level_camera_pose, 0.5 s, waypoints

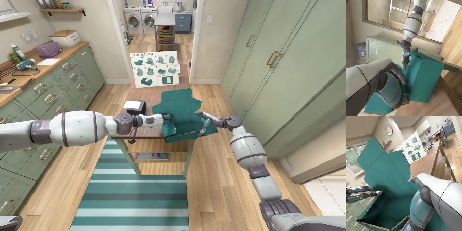R 131 654 524, -88 39 -27, -29 1 96, 119, tips 21 -30 142, 30 147 142, 6 146 144. L -70 600 516, 25 69 68, -95 32 2, 28, tips 21 -33 153, 30 -82 154, 6 -82 155. Base. Head 0 47. Camera 1546, 0 73 68, 100 0 0
R533663381412539473471501596119t500500500i500500500m500500500 L482650379525569568405532502028t500500500i500500500m500500500 B500500500 E500500

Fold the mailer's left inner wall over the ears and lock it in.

R533664381412539473471501596119i500499500 L484660378502564577401513493030t500501500m500499500
